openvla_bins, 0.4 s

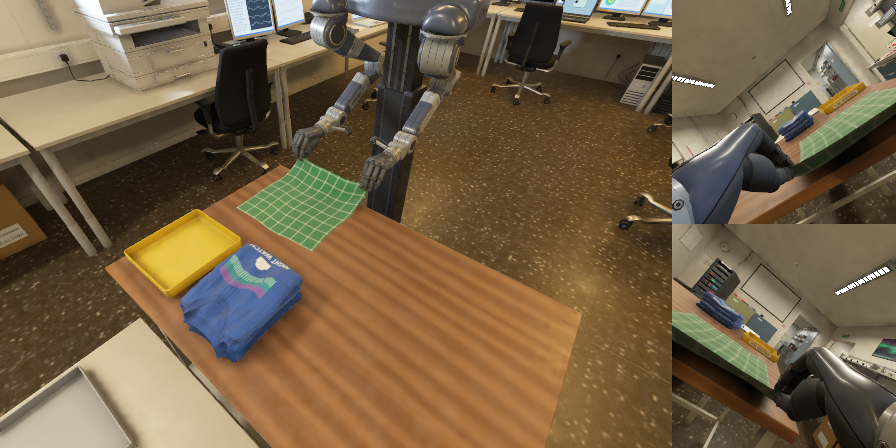R -129 -252 1239, -43 90 11, -45 -11 -89, 0, tips 15 40 124, 21 53 125, 5 51 125, -13 47 122, -28 49 110. L 94 -128 1108, -44 89 10, 45 12 89, 0, tips 14 -40 125, 20 -50 125, 3 -49 125, -13 -47 122, -28 -49 109. Base. Camera 1514, 1 -73 -68

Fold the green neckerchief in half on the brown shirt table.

127 123 122 135 133 123 0 128 128 128 128 128 128 128 128 128 128 128 128 128 128 128 127 123 122 135 132 123 0 128 128 128 128 128 128 128 128 128 128 128 128 128 128 128 128 128 128
